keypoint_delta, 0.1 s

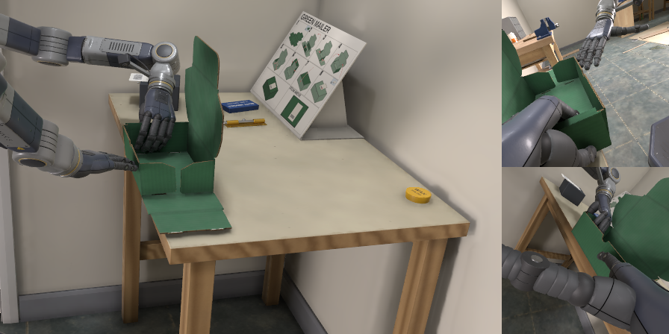R -259 575 1111, 11 97 24, 40 -26 88, 96, tips 122 1 31, 27 143 97, 4 153 102, -18 145 98, -40 123 85. L -208 564 1377, -28 92 -27, -32 17 93, 7, tips 15 -38 124, 21 -60 126, 4 -60 124, -12 -60 121, -27 -62 109. Base. Camera 1389, 4 40 92, 100 -9 0

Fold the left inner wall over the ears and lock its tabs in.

R502501501499499500499500500t500499500i500500500m500500500r500500500l500503496 L506519505484491490480495504t499494498i500506498m500502499r500501500l500500500 B500500500
